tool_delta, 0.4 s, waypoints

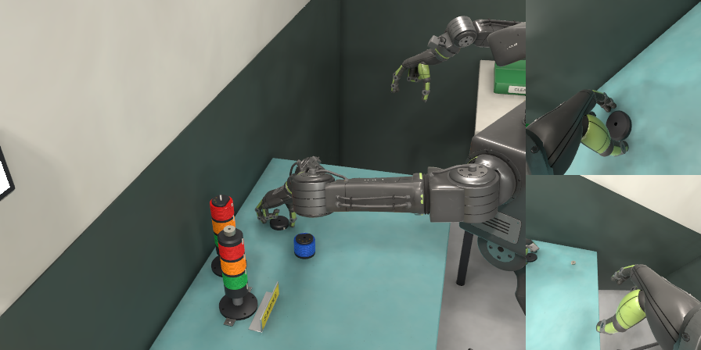R 386 682 1503, -16 98 -14, -69 -1 72, 83, tips 15 -2 124, 24 95 126, 7 96 125, -10 40 66, -22 39 60. L -15 983 1318, 0 100 0, 92 0 -38, 69, tips 15 -6 125, 24 -89 126, 6 -90 125, -10 -40 66, -21 -39 59. Base. Camera 1798, -3 53 85, 100 6 0

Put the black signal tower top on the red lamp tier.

R500500500500500500501i500500500m500501500r500500500l500500500 L500500500500500500494t500498500i500505500m500505500r500500500l500500500 B500500500
